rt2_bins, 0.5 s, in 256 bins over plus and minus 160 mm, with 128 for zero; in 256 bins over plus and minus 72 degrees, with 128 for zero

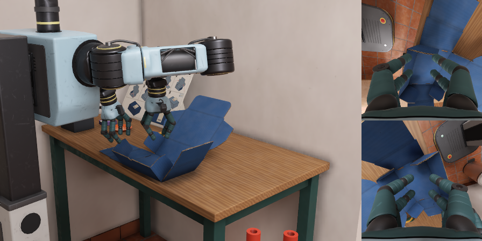R 387 -84 161, 5 2 -100, -86 51 -4, 29, tips 19 -23 131, 19 22 131, -19 22 131, -19 -22 131. L 364 94 120, 26 -4 -97, 95 19 25, 38, tips 19 27 131, 19 -27 131, -19 -27 131, -19 27 131. Base. Camera -605 -1077 611, 71 64 -28, 67 -74 0

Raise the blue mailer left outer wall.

0 73 165 82 102 85 168 188 128 128 128 128 128 128 128 128 128 128 128 128 177 205 128 99 172 174 168 128 128 128 128 128 128 128 128 128 128 128 128 128 128 128
